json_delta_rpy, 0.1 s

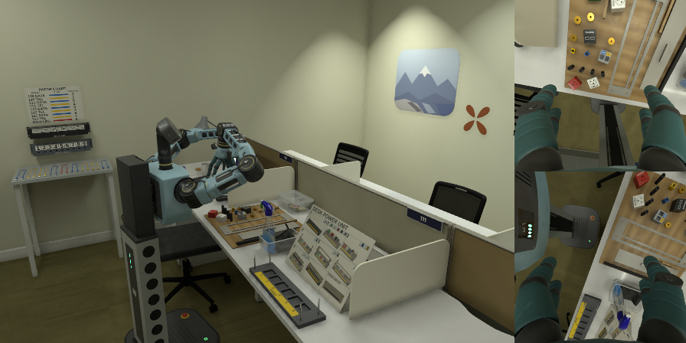R 305 -86 1127, -8 13 -99, 99 16 -6, 112, tips 19 -66 131, 19 66 131, -19 66 131, -19 -66 131. L 493 105 1060, 0 0 -100, 0 -100 0, 112, tips 19 66 131, 19 -66 131, -19 -66 131, -19 66 131. Base. Camera -639 -1666 1672, 57 77 -28, 80 -60 -2

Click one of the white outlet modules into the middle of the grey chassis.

{"right": {"position": {"x": 0.0, "y": 2.0, "z": -0.6}, "rotation": {"roll": -1.5, "pitch": -0.9, "yaw": -0.7}}, "left": {"position": {"x": -0.1, "y": 0.3, "z": 0.0}}}
